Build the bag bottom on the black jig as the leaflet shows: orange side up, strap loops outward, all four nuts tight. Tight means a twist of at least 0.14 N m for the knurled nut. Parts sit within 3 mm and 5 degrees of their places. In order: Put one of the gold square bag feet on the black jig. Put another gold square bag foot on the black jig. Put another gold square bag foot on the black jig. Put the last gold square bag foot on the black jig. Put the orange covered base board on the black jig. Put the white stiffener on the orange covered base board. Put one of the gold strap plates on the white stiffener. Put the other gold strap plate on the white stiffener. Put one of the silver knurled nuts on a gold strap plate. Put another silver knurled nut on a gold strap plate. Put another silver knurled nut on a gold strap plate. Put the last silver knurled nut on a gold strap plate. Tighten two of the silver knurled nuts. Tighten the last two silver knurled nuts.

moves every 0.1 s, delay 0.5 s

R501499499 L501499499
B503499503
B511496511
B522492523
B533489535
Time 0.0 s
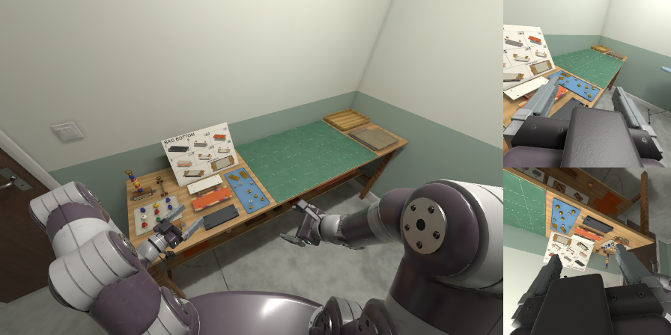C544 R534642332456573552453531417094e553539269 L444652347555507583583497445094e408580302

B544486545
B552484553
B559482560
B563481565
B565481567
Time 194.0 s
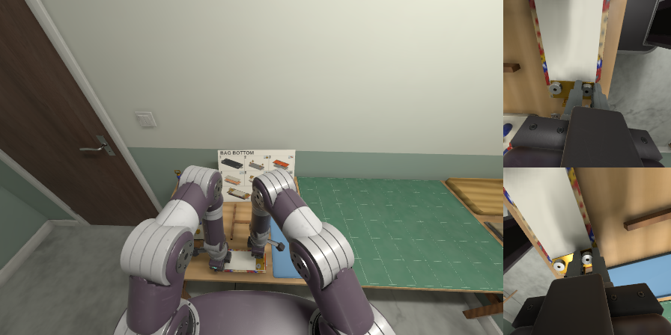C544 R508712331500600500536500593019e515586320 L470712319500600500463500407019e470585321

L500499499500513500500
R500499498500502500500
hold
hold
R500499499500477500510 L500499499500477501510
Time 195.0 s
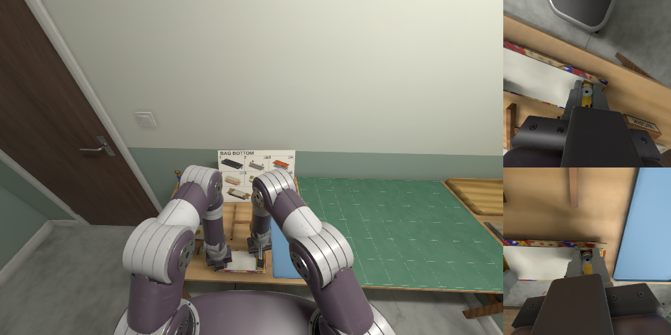C544 R508713331500600500597500522019e515586320 L470712319500600500402500478021e471585322

R501499499500444501500 L500499499500445500500
R500499500500448501500 L500499499500448500500
R500499499499467500500 L501499499500467500500
R500499499 L501499499500487500500
hold
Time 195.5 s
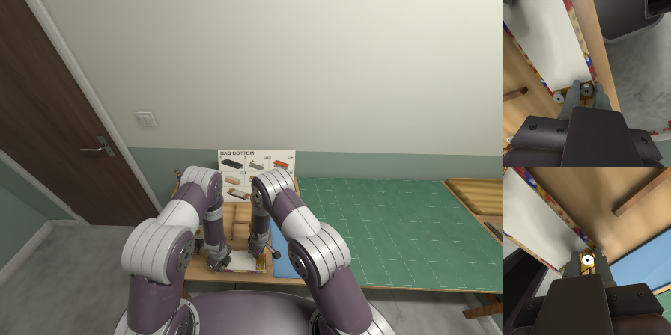C544 R508713331500600500536500593025e514586321 L470712319500600501465501406025e471585321

hold
R500499500501523500485 L500499500500523500485
R500499500501545500500 L500499500500545500500
R500499499501555500500 L500499499500555500500
R501499499500555500500 L500499499500555500500
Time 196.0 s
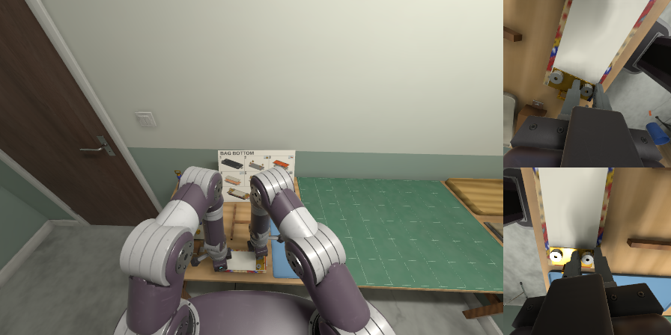C544 R508713331501600500476500597025e514586321 L470712319500600500524500403025e471585321

R501499499500555499500 L500499499500556500500
R500499499500555499500 L500499499500556500500
R500499499500555499500 L500499499500555500500
R500499498500552499500 L500499499500552500500
R500499498500533499500 L500499499500533500500
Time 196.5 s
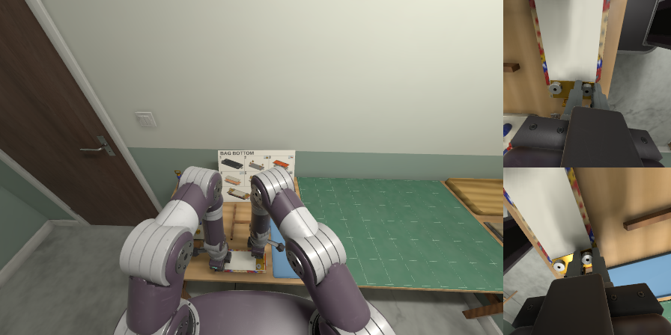C544 R508713331500600500537500593019e514586321 L470712319500600500464500407019e470585321

R500499498500513499500 L500499499501513500500
hold
hold
R500499499499477499510 L500499499500477500510
R500499499499454499506 L500499499500455500506
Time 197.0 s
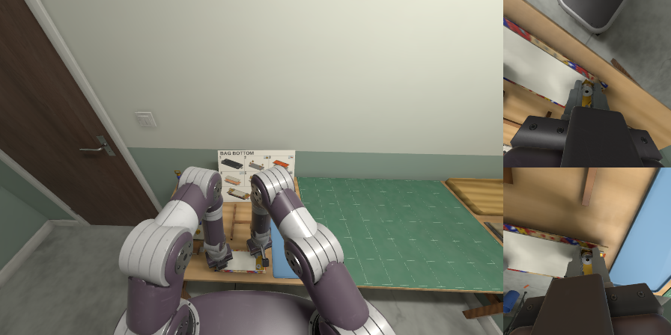C544 R509713331499600501597500524019e514586322 L470712319500600500403500476019e470585321

R499499500500444500500 L500499499500445500500
R500500499500444500500 L501500499500445500500
R500500499500444500500 L501500499500445500500
R501499499499445500500 L500499499500445500500
R500499499499445500500 L500499499500444500500
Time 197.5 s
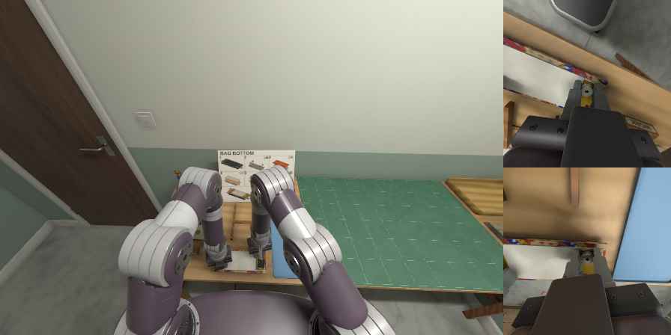C544 R509713331500600500592500539029e514586322 L470712319500600501408500460029e470585320

R500499499499449501500 L500499499500448500500
R500499500500467501500 L501499499500467500500
hold
L500499499500498500500
hold
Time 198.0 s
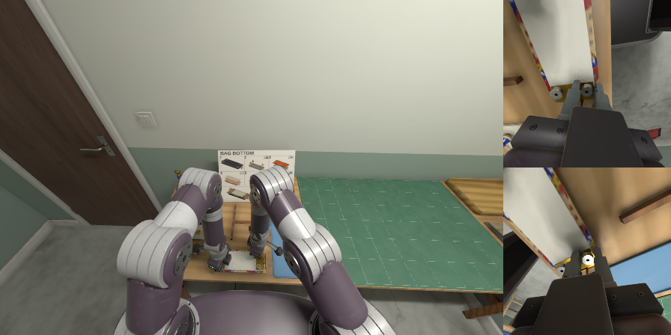C544 R508713331501600500515500599025e513586322 L470712319500600501484501401025e470585320

hold
R500499499501509500485 L501500499500509500485
R500499499501517500500 L501500499500516500500
R501500499501520500500 L501499499500520500500
R501500499501520500500 L501499499500520500500
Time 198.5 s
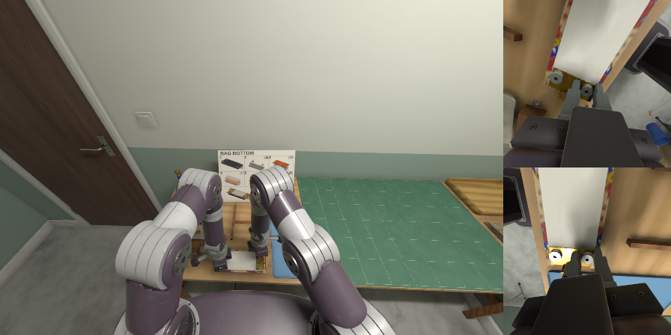C544 R508713331500600501476499597025e513586322 L470712319500600501524501403025e470585319

R501499499501520500500 L501499499500520500500
R500499499501526500500 L500499499500526500500
R500499499501540500500 L500499499500540500500
R500499499501550501500 L501499499500551500500
R500499499501554501500 L501499499500555500500
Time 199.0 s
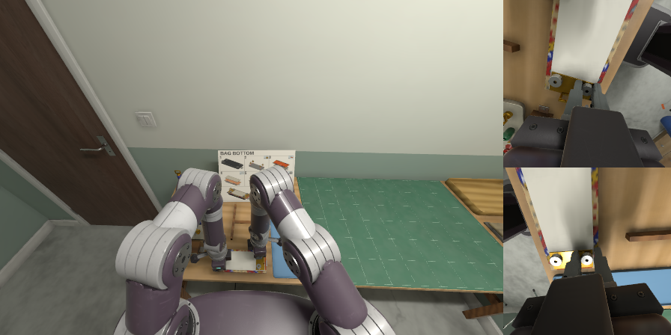C544 R508713332500600501499499600018e514586322 L470712319500600501502501400019e470585320

R500499498501555500500 L500499499500555500500
R500499498501556500500e500500499 L500499499500555500500e501500503
R500499498501545500500 L500499499500545500500
R500499498501524499500 L500499499500525500500
R499499499500507499500
